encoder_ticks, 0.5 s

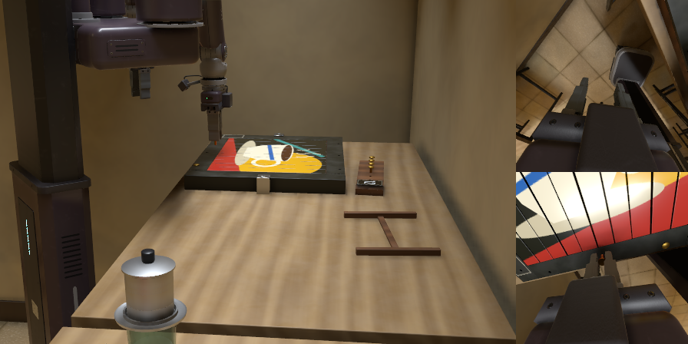R joints -48 52 40 69 -2 18 95, 328 110 84, 1 -1 -100, -70 -71 0, 13. L joints 45 24 44 116 0 -4 -45, 230 363 174, 0 0 -100, 0 -100 0, 50. Torso joints 896. Base. Camera -529 -1384 456, 53 80 -26, 83 -55 0
1498,2642,2507,2836,2024,2255,3127,13,2566,2319,2553,3366,2045,1999,1534,50,896,0,0,2048

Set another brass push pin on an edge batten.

1460,2656,2494,2820,2040,2268,3151,0,2565,2319,2553,3366,2043,1998,1537,50,896,0,0,2048
